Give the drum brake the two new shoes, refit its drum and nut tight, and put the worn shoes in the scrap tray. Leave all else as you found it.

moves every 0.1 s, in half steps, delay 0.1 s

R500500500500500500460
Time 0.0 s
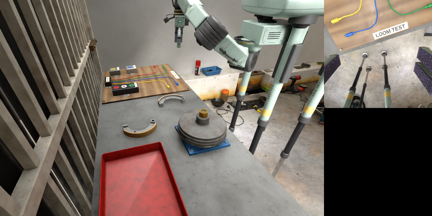C534 R522559498497600498508503600120e544531418

R500500478500508500460
R503500447500520500460
R505498417501530498460e538528440
R507498407501536498460e568508433
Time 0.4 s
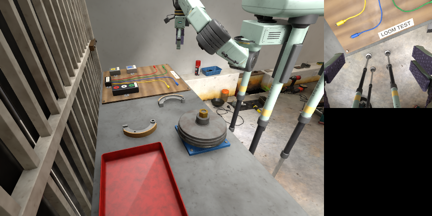C534 R522559493497600498515503599108e546534414

R508496405499538497460e587494433
R507496403499538497460e584500440
R506496400499538497462e585502447
R507496403500536500500e590496456
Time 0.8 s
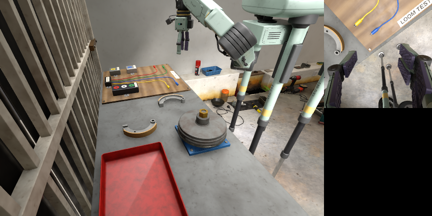C534 R524558470498600499544501590068e562535399

R507496403500538500500e590496462
R507496403499538497500e581500469
R504498404499538497500e579498477
R506496400498538499500e575500482
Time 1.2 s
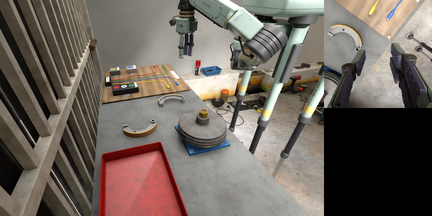C534 R525557449499600500567501574044e580535391

R507496401498538499500e573496487
R506496405498538499500e560500491
R506498405500538500500e551506491
R506498405500538500500e545504495
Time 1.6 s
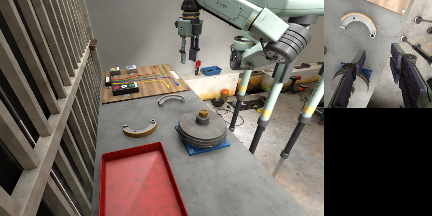C534 R526557430499600500583500556044e596535388

R506498400498538499500e544500499
R506500405498538499500e535500500
R504500404498538499500e529500499
R505500402498540499500e524500499
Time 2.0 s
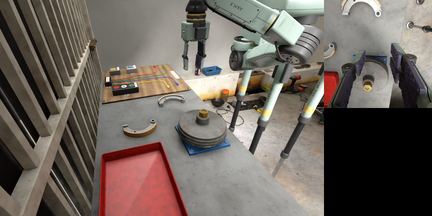C534 R528556406500600501596500527044e605536387

R506502405497538501500e518504499
R507502403497538501500e513504499
R505504402498538499500e506502501
R504506404500538500500e500502500
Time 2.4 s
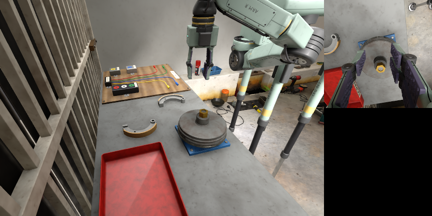C534 R529557388500600501600500502044e609537386

R503510412500536500500e501496503
R503512425497530501500e498498499
R502510449497522501500e494502498
R498506480
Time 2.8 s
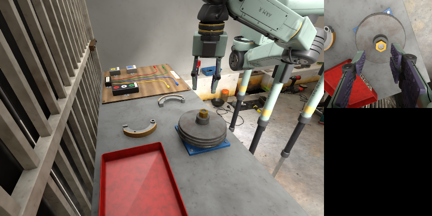C534 R531559367500600501597500475044e609537386

hold
hold
hold
hold
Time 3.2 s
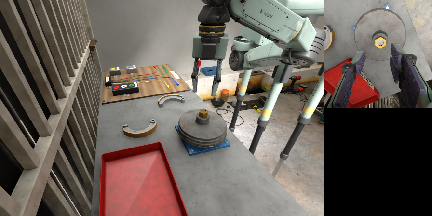C534 R530559366500600500596500473044e609538386

hold
R505500504 B502501500
R509500508 B505504500
R512500512 B507506500
R516500513 B509507500
R519500517 B510508500
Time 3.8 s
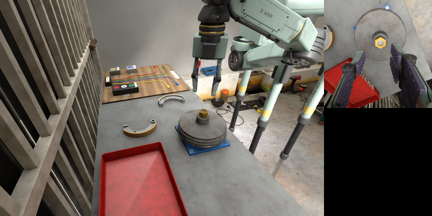C534 R530559366500600500596500473044e609538385

R517500516 B509508500
R514502513 B508507500
R511498509 B506504500
hold
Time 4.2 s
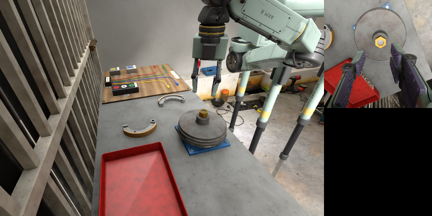C534 R530559366500600500596500473044e610538382

hold
R502500501
hold
hold
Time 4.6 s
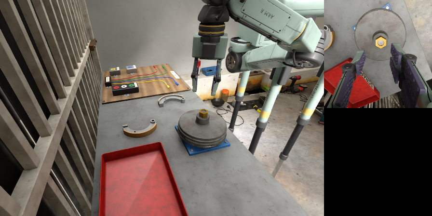C534 R530559366500600500596500473044e610538381

hold
R504536500500500500494e520498504
R508570497e536508502
R509582495500498500500e532522496
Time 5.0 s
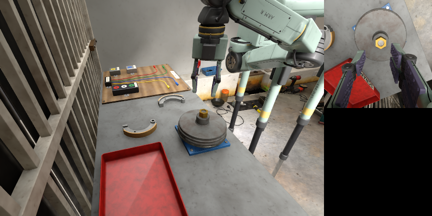C534 R530562366500600500596500473043e611538382

R506576496
R503562499
R500546500
R500524500
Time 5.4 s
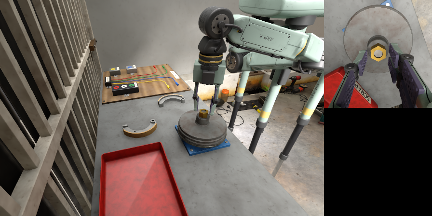C534 R532577366500600500596500474038e617544380

hold
hold
R500498500500500500462
hold
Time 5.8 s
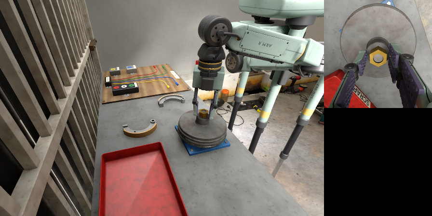C534 R532581366500600500597500474038e617545380

hold
R500500500
hold
hold
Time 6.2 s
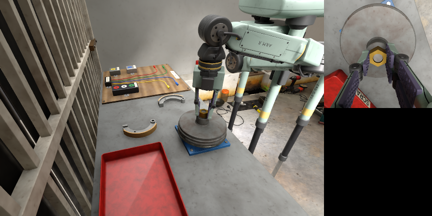C534 R532581366500600500597500474026e617545380

hold
hold
hold
hold
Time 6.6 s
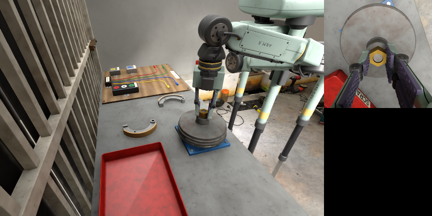C534 R532581366500600500597500474026e617545380

R500500500500456500500
R500500500500412500500
R500500500500394500500
R500500500500392500500
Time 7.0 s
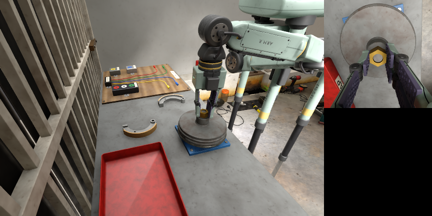C534 R532581366500600500599500514026e618543381

R498500499500390500500e502488505
R498500499500392500500
R498500499500394500500e499506497
R498500499500392500500e499506497
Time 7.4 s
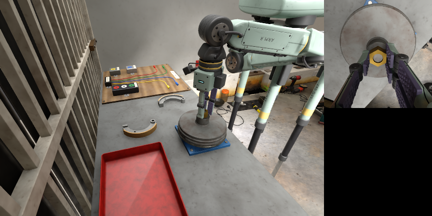C534 R532581366500600500559500581026e619539383

R498500499500392500500e497506497
R498500499500394500500e498500499
R498500499500394500500e497496501
R498500499500390500500e496500498
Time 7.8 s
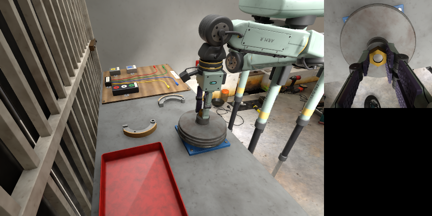C534 R532581366500600500483500599026e619540382

R498500499500394500500e498500499
R498500499500392500500e496504498
R498500499500392500500
R499500497500394500500e498500499
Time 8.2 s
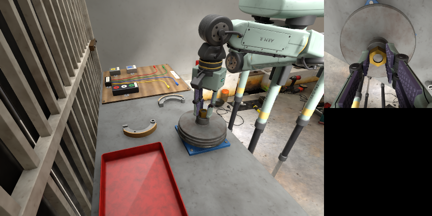C534 R532581366500600500418500557026e619540383

R499500497500392500500e497504497
R499500497500392500500e498500499
R499500497500394500500e498500499
R499500497500392500500e499504497
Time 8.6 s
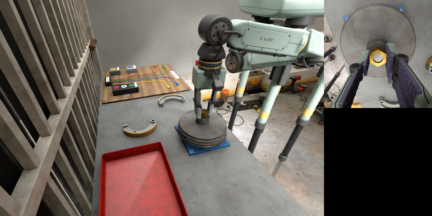C534 R532581366500600500402500481026e619539383

R499500497500392500500e497506497
R499500497500392500500e500500500
R501500498500394500500e500492504
R501500498500402500500e501496503
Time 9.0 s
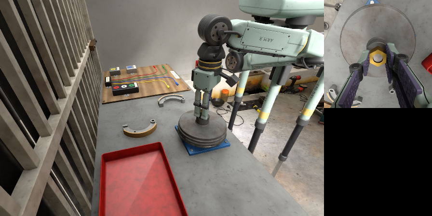C534 R532581366500600500445500416026e618540382

R501500498500436500500
hold
R501500498500496500500
hold
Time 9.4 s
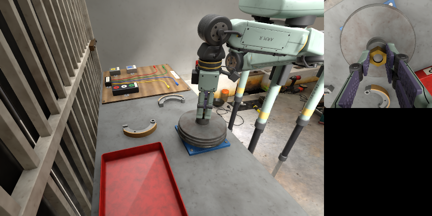C534 R532581366500600500480500402026e618539383

hold
R501500498500508500511
R501500498500514500500
R500500500500516500500
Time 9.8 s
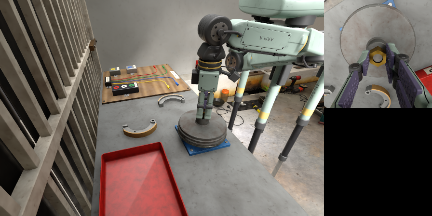C534 R532581366500600500477500403030e619539383

R499500502500522500500
R499500502500556500500
R500500500500592500500
R500500500500610500500
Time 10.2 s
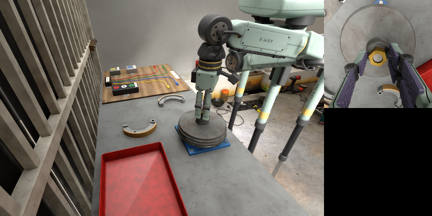C534 R532581366500600500448500414037e618541382

R500500500500612500500e498514495
R500500500500612500500
R500500500500612500500e500500500
R500502500500612500500e499494502
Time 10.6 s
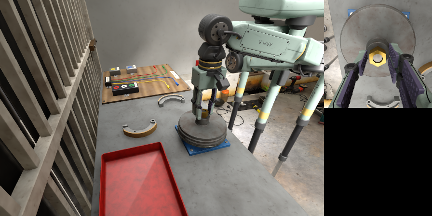C534 R532581366500600500402500480037e618545380

R500500500500614500500e500500500
R500500500500612500500e502498501
R501500498500610500500
R500500500500610500500e501494503
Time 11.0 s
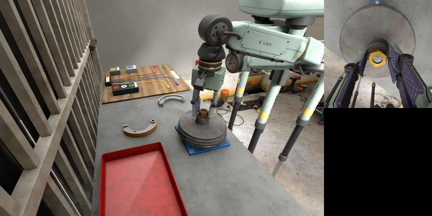C534 R532581366500600500420500559037e618545380

R500500500500614500500
R500498500500612500500e504498502
R500500500500610500500e502496501
R500500500500612500500e500500500
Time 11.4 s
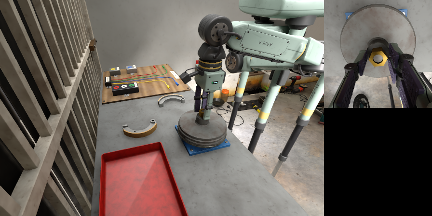C534 R532581366500600500490500599037e618545380

R500500500500614500500e502500501
R500500500500614500500e498502499
R500500500500614500500e501494503
R500502500500612500500e500502500
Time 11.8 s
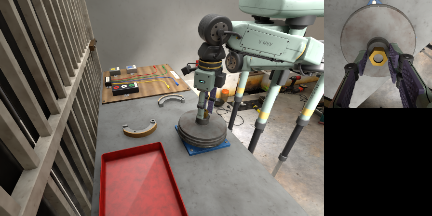C534 R532581366500600500567500574037e617545380

R500500500500614500500e502498501
R500500500500614500500e500500500
R500498500500612500500e503504499
R500500500500614500500e502498501
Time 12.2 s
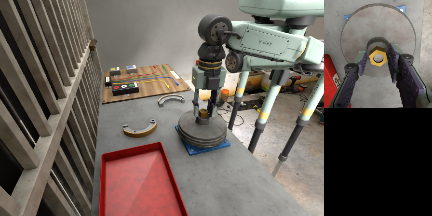C534 R532581366500600500600500501037e618544381

R500500500500606500463
R500500500500574500500
R500500500500536500500
R500500500500520500500
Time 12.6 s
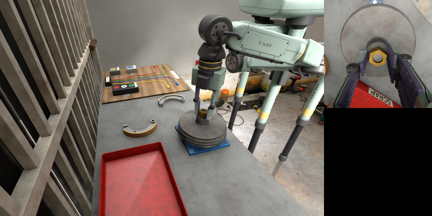C534 R532581366500600500581500441030e617546380

R500500500500508500500
R500500500500464500500e504484506
R500500500500418500500
R500500500500394500500
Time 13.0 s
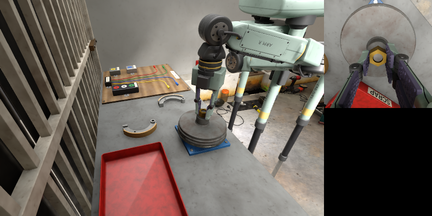C534 R532581366500600500583500444026e617545380

R500500500500392500500
R500500500500392500500e501484507
R500500500500392500500e500492504
R498500499500392500500e499496502
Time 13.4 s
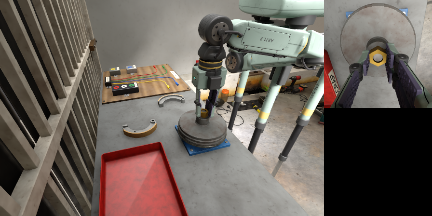C534 R532581366500600500596500529026e619540382

R498500499500390500500e498500499
R498500499500392500500e500498500
R498500499500392500500e498502499
R498500499500392500500e498502499
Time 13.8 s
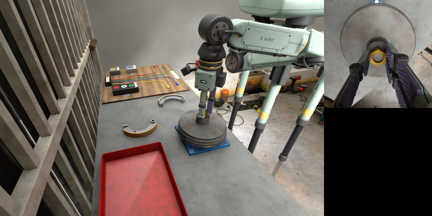C534 R532581366500600500545500589026e619539383

R498500499500392500500e497506497
R498500499500392500500
R498500499500392500500e498500499
R498500499500390500500e496502498
